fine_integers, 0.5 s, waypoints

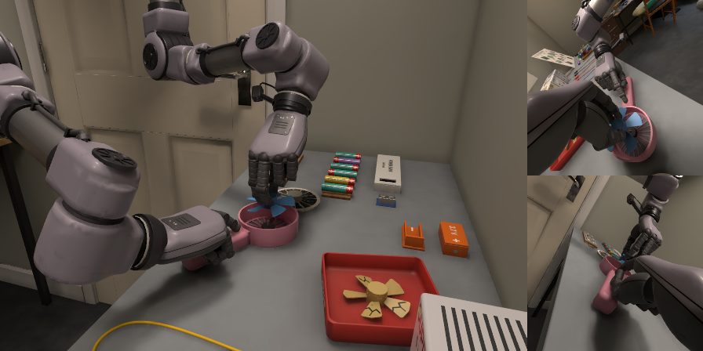R 424 6 7, -3 45 -89, 2 89 45, 0, tips 32 80 90, 26 110 121, 5 41 64, -11 38 58, -27 36 54. L 421 132 73, 0 0 -100, -30 95 0, 18, tips 15 -28 124, 22 -60 126, 5 -61 125, -12 -43 55, -28 -41 51. Base. Camera 807 -284 343, -64 67 -38, 73 69 0
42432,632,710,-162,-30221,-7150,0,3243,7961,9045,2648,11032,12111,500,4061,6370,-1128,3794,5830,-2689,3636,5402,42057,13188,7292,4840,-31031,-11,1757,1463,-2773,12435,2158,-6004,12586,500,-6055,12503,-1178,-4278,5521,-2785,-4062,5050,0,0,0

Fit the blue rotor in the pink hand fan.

42252,542,-46,-396,-30332,-7030,0,3217,6956,10125,2647,10831,12144,500,4063,6360,-1111,3798,5821,-2660,3644,5393,41977,13063,4611,4782,-30732,609,289,1759,-5008,11727,2057,-4595,12081,500,-5141,12089,-1157,-4202,5599,-2764,-4070,5043,-15,-15,0
